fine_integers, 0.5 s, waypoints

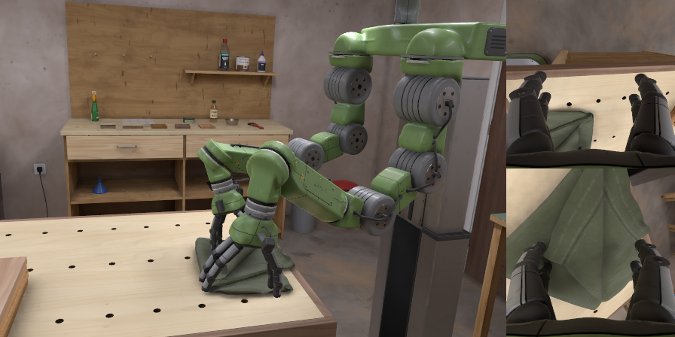R 457 -34 952, -27 21 -94, -73 59 34, 126, tips 18 -74 146, 18 74 147, -18 74 147, -18 -74 146. L 542 314 1019, 20 0 -98, 98 0 20, 126, tips 18 74 147, 18 -74 146, -18 -74 146, -18 74 147. Base. Camera 761 1108 1478, -27 -93 -25, -96 27 5
45693,-3355,95236,12686,-26672,-4639,12610,1833,-7424,14630,1842,7401,14677,-1842,7430,14679,-1842,-7386,14650,54183,31431,101930,21176,21115,2126,12610,1819,7410,14675,1842,-7367,14635,-1842,-7412,14646,-1842,7379,14665,0,0,0

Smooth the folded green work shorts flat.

30398,9093,95299,12686,-26650,-4673,12610,1834,-7456,14639,1842,7365,14696,-1842,7421,14686,-1842,-7370,14668,54186,31437,101931,21177,21116,2124,12610,1822,7356,14668,1842,-7359,14642,-1842,-7449,14652,-1842,7370,14672,-16,1,0
